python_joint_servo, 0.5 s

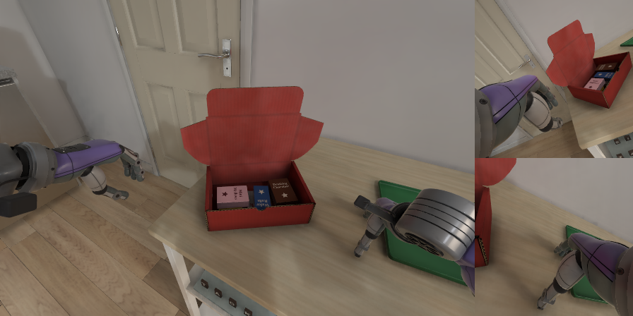R joints 73 57 -49 123 29 -86 85, 523 -241 777, 9 13 -99, 87 -49 1, 96, tips 15 -11 123, 21 103 125, 4 105 126, -13 106 122. L joints 34 61 16 137 62 -68 23, 470 260 913, 28 -15 -95, -91 27 -31, 26, tips 15 -26 125, 21 -67 125, 4 -67 125, -12 -68 121. Torso joints 301. Base. Camera 205 12 1197, 80 11 -60, 13 -99 0
right.servo_j([1.266, 1.001, -0.847, 2.149, 0.512, -1.502, 1.478])
right.gripper.move(0.096)
right.move_thumb(0.015, -0.011, 0.123)
right.move_index(0.021, 0.103, 0.125)
right.move_middle(0.004, 0.105, 0.126)
right.move_ring(-0.013, 0.106, 0.122)
left.servo_j([0.588, 1.067, 0.278, 2.390, 1.078, -1.186, 0.396])
left.gripper.move(0.026)
left.move_thumb(0.015, -0.026, 0.125)
left.move_index(0.021, -0.067, 0.125)
left.move_middle(0.004, -0.067, 0.125)
left.move_ring(-0.012, -0.068, 0.121)
torso.move(0.301)
base.move(0.000, 0.000, 0.000)

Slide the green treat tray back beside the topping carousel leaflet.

right.servo_j([1.230, 1.120, -0.789, 2.065, 0.567, -1.407, 1.479])
right.move_index(0.021, 0.105, 0.125)
right.move_middle(0.004, 0.105, 0.125)
right.move_ring(-0.014, 0.106, 0.122)
left.servo_j([0.590, 1.068, 0.277, 2.391, 1.077, -1.187, 0.398])
left.move_thumb(0.016, -0.025, 0.124)
